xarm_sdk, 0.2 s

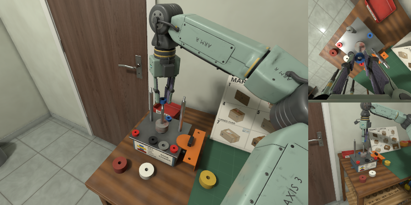R 659 167 254, 0 0 -100, 61 -79 0, 26. Base. Head 22 35. Camera 237 33 544, 76 30 -58, 37 -93 0
arm.set_servo_cartesian([658.6, 167.0, 254.4, -179.9, -0.2, 37.5])
arm.set_gripper_position(181)
base.move(0.0, 0.0, 0.0)
head.move(21.7, 35.4)

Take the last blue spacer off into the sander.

arm.set_servo_cartesian([650.0, 173.7, 259.7, -180.2, -0.1, 41.9])
arm.set_gripper_position(163)
base.move(-0.1, 0.0, 0.0)
head.move(21.6, 35.4)
